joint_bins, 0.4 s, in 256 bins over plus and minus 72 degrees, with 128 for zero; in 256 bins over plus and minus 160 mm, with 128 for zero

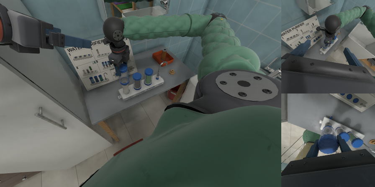R joints 73 62 -73 139 86 -97 -131, 517 -236 245, 0 0 -100, 44 -90 0, 57. L joints 115 42 -89 144 76 -44 -128, 463 -75 504, 30 -75 -59, -93 -38 0, 110. Torso joints 719. Camera 117 -46 665, 43 -34 -84, -62 -79 0

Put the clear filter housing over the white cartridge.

125 128 126 128 124 130 127 110 128 128 128 128 128 128 128 255 128
